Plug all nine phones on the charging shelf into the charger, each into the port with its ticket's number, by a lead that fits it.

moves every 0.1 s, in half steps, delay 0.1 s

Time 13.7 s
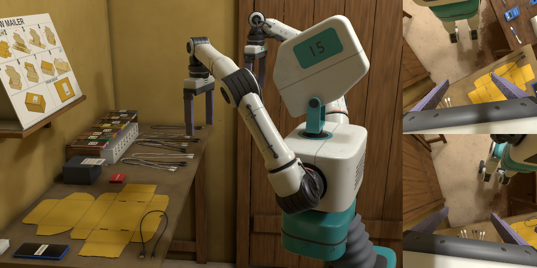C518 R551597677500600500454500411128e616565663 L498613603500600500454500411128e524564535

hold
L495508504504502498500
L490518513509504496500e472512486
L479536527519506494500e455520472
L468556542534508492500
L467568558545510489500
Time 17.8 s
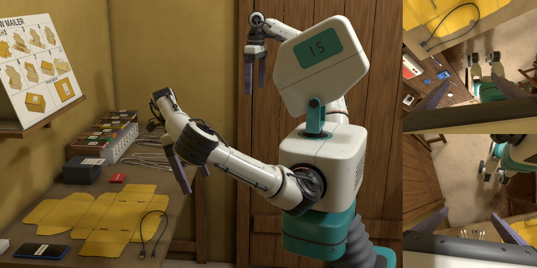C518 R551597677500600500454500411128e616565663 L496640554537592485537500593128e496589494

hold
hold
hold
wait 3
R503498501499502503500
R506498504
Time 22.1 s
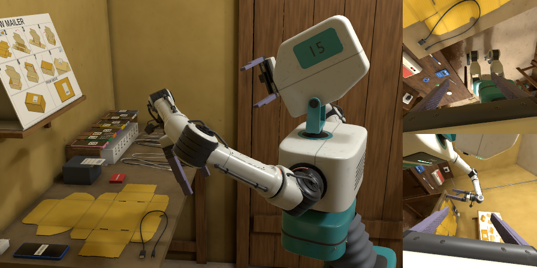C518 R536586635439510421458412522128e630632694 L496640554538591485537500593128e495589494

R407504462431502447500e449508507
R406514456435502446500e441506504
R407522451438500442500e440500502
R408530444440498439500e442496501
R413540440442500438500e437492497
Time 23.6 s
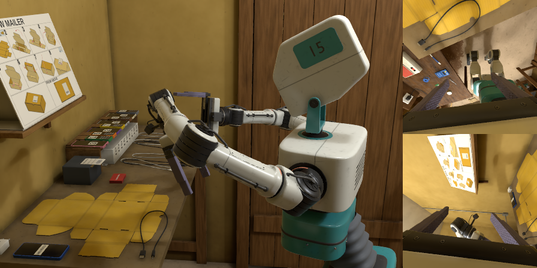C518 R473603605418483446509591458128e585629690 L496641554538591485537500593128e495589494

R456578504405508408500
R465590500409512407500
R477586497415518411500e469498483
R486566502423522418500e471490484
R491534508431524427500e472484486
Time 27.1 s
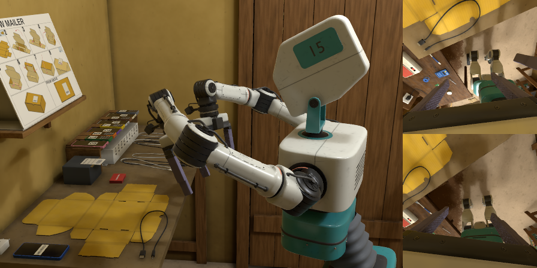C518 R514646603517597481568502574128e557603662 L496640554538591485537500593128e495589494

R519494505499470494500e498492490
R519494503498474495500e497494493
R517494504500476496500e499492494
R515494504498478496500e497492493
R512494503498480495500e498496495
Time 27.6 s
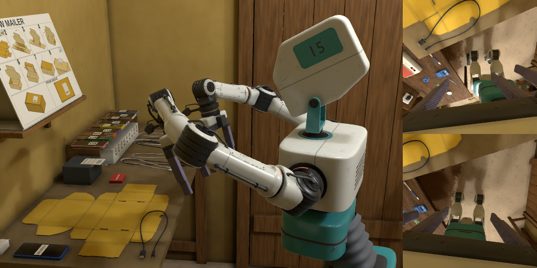C518 R519645604526595486547500588128e556601660 L496640554538591485537500593128e495589494

R511494504498482496500e497496493
R510496502498484496500e500496496
R510496502498488496500
R507496501499490498500
R505498502499492498500
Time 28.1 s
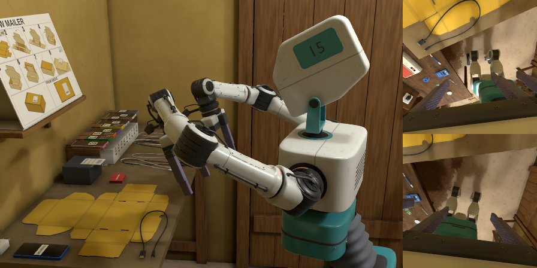C518 R521643605531594489534500594128e556600659 L496640554538591485537500593128e495589494

R504498500499494498500
R503498501499496498500
hold
hold
hold
R500496500e502490499 L500496500
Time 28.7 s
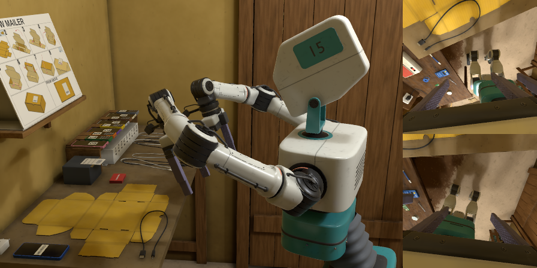C518 R522643605533594489531500595128e555601659 L496640554538591485537500593128e495589494

R500486500e502478499 L500486500e501486497
R500472500e502468499 L500472500e501472497
R500460500e499462498 L500458500e501462497
R500450500e498456496 L500450500e502458499
R500452500e499456498 L500452500e500458500
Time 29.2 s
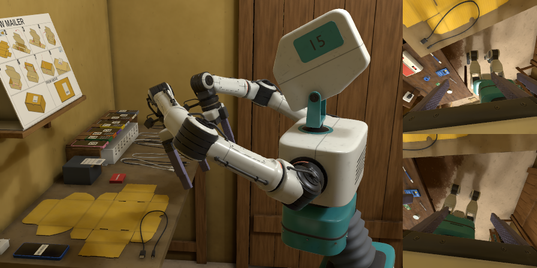C518 R522636605533594489531500595128e556592658 L496633554538591485537500593128e496581494

R500454500e499458498 L500454500500500500500e500458500
R500460500e500460500 L500458500e501460497
R500464500e500462500 L500464500e501462497
R500464500e500462500 L500466500e499462498
R500462500e500460500 L500462500e499460498
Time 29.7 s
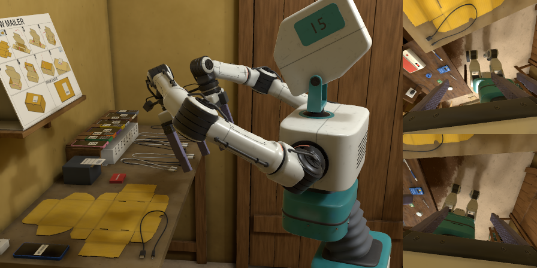C518 R522622605533594489531500595128e556580658 L496620554538591485537500593128e496569494

R500458500e500458500 L500458500e500458500
R500458500e500460500 L500458500e500458500
R500460500e500460500 L500460500e499460498
R500468500e499462503 L500468500e499462498
R500480500e500472504 L500480500e498470496
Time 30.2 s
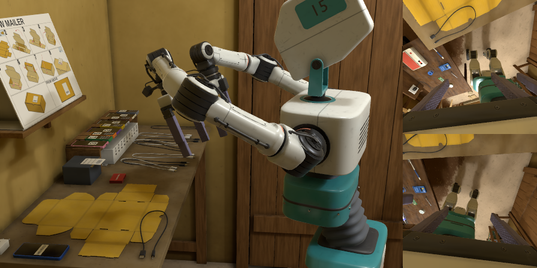C518 R522612605533594489531500595128e556569658 L496610554538591485537500593128e496558494

hold
R500500500
hold
L500498500
hold
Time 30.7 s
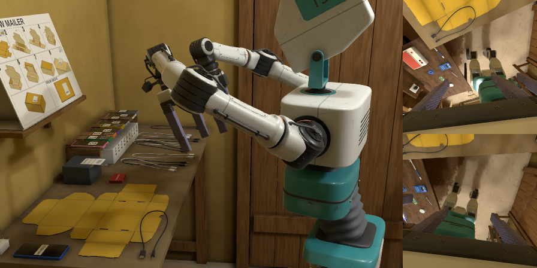C518 R522611605533594489531500595128e556568659 L496608554538591485537500593128e495556494

R499504498500500500460 L500502500500500500460
R500524489500500500460e501496497 L500516500500500500460
R498550481500500500460e498498496 L499526498500500500460
R496572471e489516496 L499526498
R496586465500500500460e482534495 L500522500500500500460
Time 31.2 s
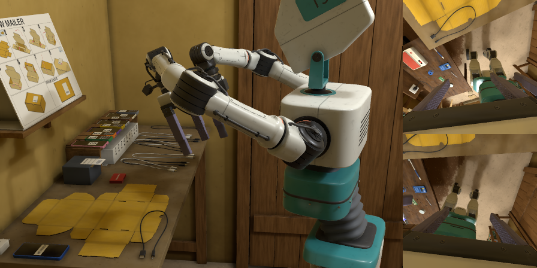C518 R522619602533594489531500595102e555569658 L496612554538591485537500593102e495558493

R497592464501500502460e479542492 L500512500500500500460
R497592464501500502460e481542491 L500502500500500500460
R497592464500500500460e478542484 L500498500500500500476
R496584467500500500473e479542483
R498564475e485532487
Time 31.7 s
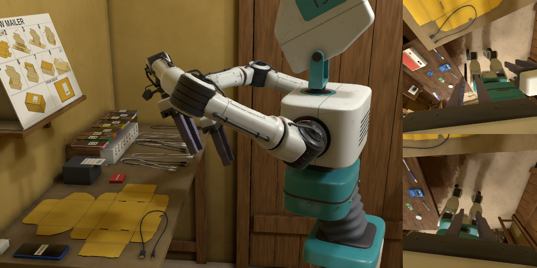C518 R521646591533594490530499595020e548581654 L496614554538591485537500593028e494559493

R497540484e492520492
R499518492e500506500
hold
hold
hold
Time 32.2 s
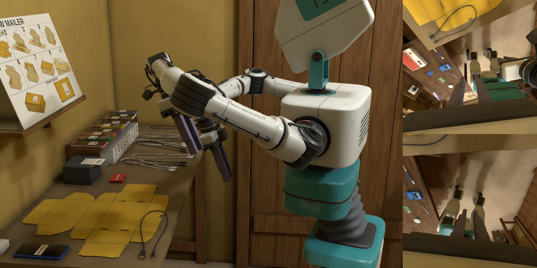C518 R521652589533594490530499595020e547583653 L496614554538591485537500593028e494559493

hold
hold
B500500497
B500500489
B500500478
L501500502 B500500468
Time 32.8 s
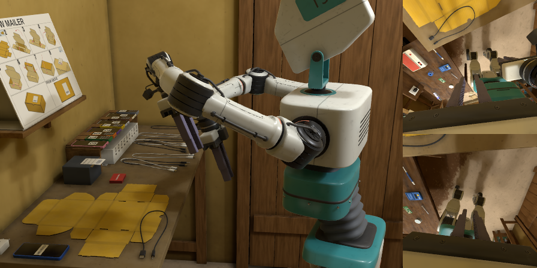C518 R522652592532594489534500594020e551583654 L496614557537591484540500592028e492559497

R501500502 B500500459
L501500502 B500500450
B500500442
B500500436
L501500502 B500500431
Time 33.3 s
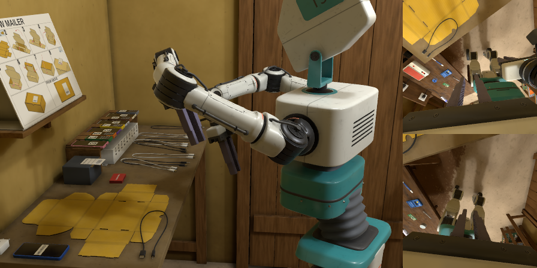C518 R531652609529594482554499584020e571583662 L498614581533591475560500580028e482559520

B500500427
B500500424
R501500501 B500500422
B500500422
B500500424
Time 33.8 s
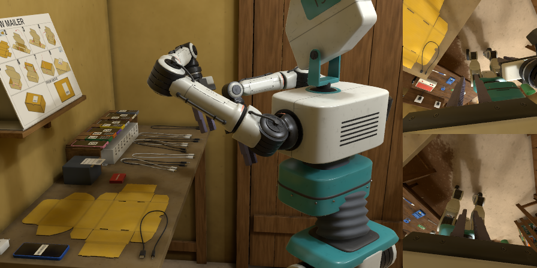C518 R547652625523594475575500566020e603583666 L508614607525591467579500561028e475559556

B500500427
B500500430
B500500435
B500500442
R498500499 B500500450
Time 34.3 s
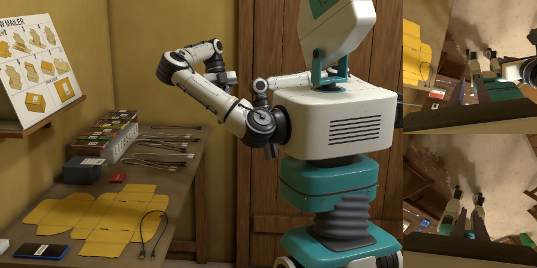C518 R566652636516594470589500545020e630583662 L524614629515591462592500538028e479559588

B500500458
R498500499500500500500 L498500499 B500500467
B500500477
B500500487
L499500498 B501500497
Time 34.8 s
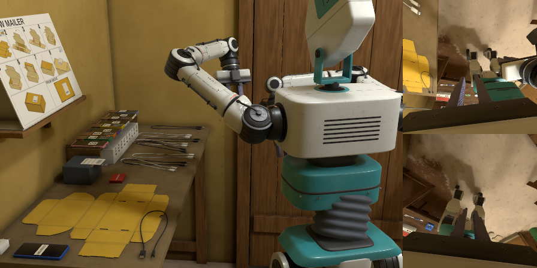C518 R575652640512594468594500534020e642583657 L532614637511591461596500528028e483559602

B507500508
R498500500 B516500519
B527501529
L497502503 B536501539
B543502549
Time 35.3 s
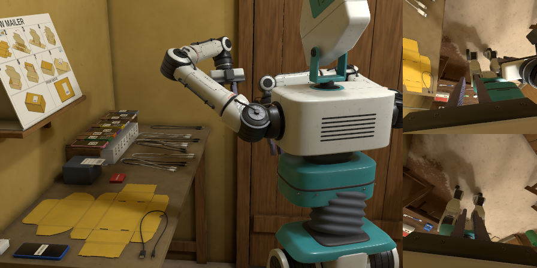C518 R566652648515594469591500542020e630583671 L523614642514591462593500536028e477559602

B550503557
R498500499 L498500499 B556503563
B560503568
B564504572
L498500499 B566505575
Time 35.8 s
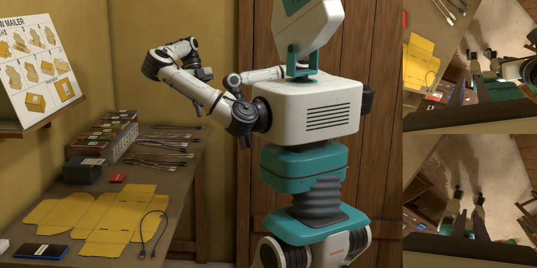C518 R535652667522594474577500563020e592583706 L496614650523591467582500558028e461559600

B566505576
B565505574
B564504572
B560504568
B555504562
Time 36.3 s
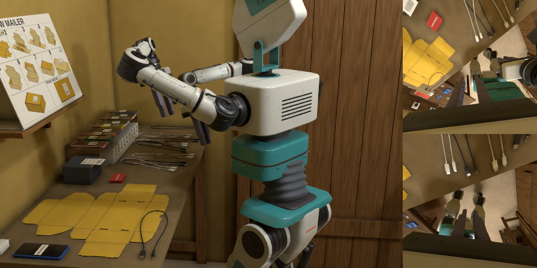C518 R496652679529594481556500583020e540583732 L462614652532591475562500579028e443559594

B549503555
B542502548
B534501539
B525500529
B515500518
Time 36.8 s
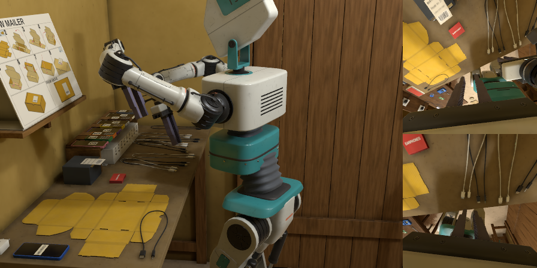C518 R471652680532594486541500591020e505583740 L442614648536591481548500588028e434559588

L503498501 B506500508
R503498501
L503500501
hold
hold
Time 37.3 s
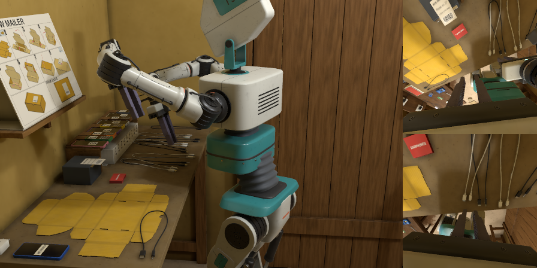C518 R469652680531594487540500592020e503583741 L441614647536591481546500589028e433559587

hold
hold
E501507
E503528
E506554
E507571
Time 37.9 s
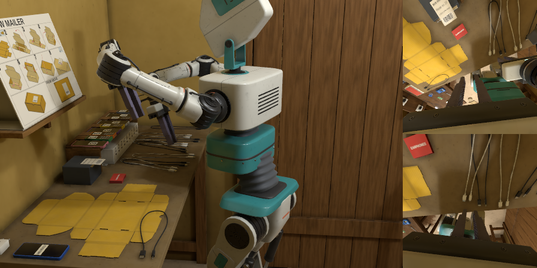C518 R469652680531594487540500592020e503583741 L441614647536591481546500589028e433559587

E507566
hold
hold
hold
hold
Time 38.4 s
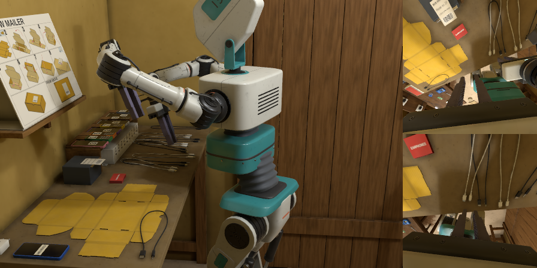C518 R469652680531594487540500592020e503583741 L441614647536591481546500589028e433559587

hold
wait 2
R500524500
R498550501
R498568501
R498576501500498500500e494536497
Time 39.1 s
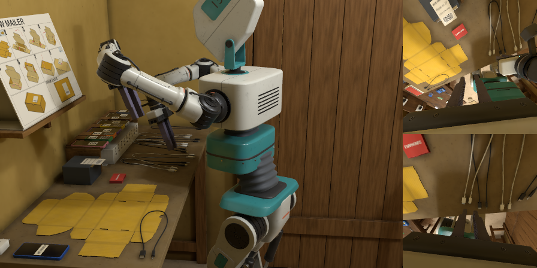C518 R469661680532594487540500592020e502589741 L441614648536591481546500589028e433559587

R498576501e496534497
R498570501e495536496
R497554499e499526498
R499534498
R500518500
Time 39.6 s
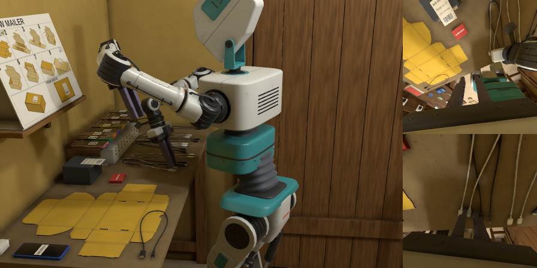C518 R469677680532594487539500592019e501596739 L441614647536591481546500589028e433559587

R500514500500500500481
hold
hold
hold
hold
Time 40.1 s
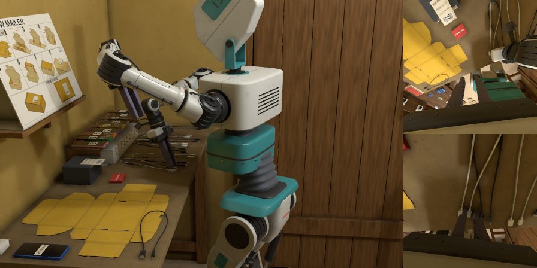C518 R468677680532594486539501592011e501597739 L441614647536591481546500589028e433559587

hold
hold
hold
R504480503
R504454507500498500500 L501504502
R502438530500490500500 L513520511
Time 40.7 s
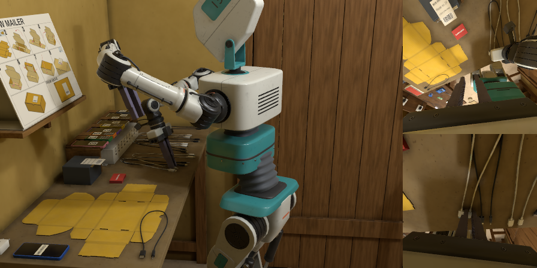C518 R469673681531594487539500592011e501595740 L441614648536591481546500589028e433559587

R505442558500480500500 L525540526
R506464585500476500500e528472537 L535562541
R509486599499474498500e531482538 L544578549e489512540
R509496604501474497500 L549582551e490512546
R507498605502474499500 L549582551e488518551
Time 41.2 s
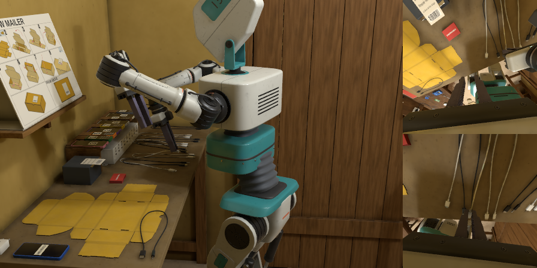C518 R471664701534594492520501598011e509589750 L450630657536591480547501588028e431562597

R507498605501472502500 L548584549e489526553
R507500600500474500500 L546586548502498499500e491528557
R506500580502480499500 L545588547e494532557
R503500557502486499500 L539586541e496534556
R501500529 L529570530
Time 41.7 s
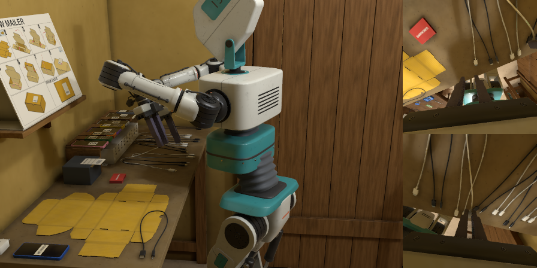C518 R473664728535594501497500600011e517588758 L465656671537591480546500589028e429571614

R500500509501498502500 L517550520
L506526508
hold
L500500500
R501500497
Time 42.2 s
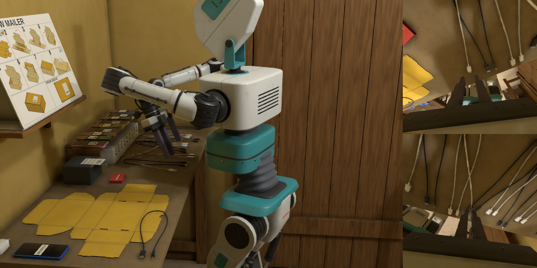C518 R473664729534594502496500600011e517588758 L467663674537591481546500589028e428574618

L500502500
L500520500
L502540499
L502552499e498522514
L502554499e500522518
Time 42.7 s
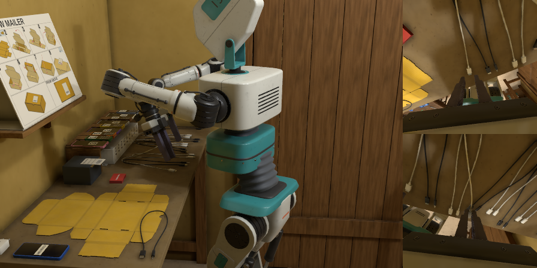C518 R473664729534594502496500600011e517588758 L467670674537591481546500589028e428578619

L500544500501502502500
L500530500
L500516500
hold
hold
